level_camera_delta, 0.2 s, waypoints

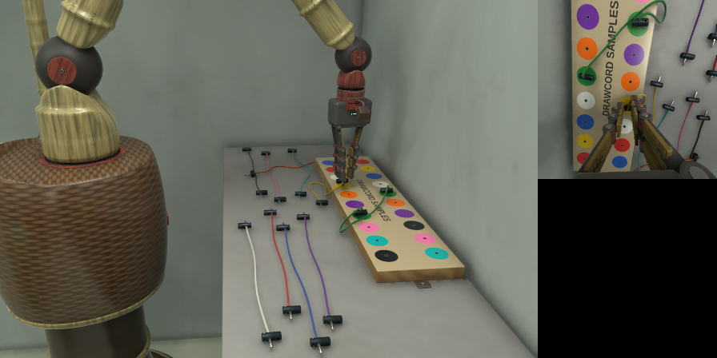R 189 406 1058, 0 100 0, -97 0 -25, 14. Base. Camera 475, 0 37 93, 100 0 0

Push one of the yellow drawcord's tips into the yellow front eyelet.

R499506500500500500500 B500500500
